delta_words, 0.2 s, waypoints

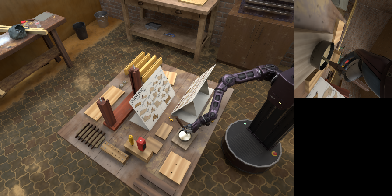R 171 1134 656, -87 41 28, -34 -8 -94, 8, tips 10 30 103, 21 50 104, 1 52 104, -8 34 48, -16 30 49. Base. Camera 1232, -6 77 64, 100 8 0

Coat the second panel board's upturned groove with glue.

R away 1 tipaway 0 close 8t504530483i496484493m503485492r500500500l501501500 B500500500
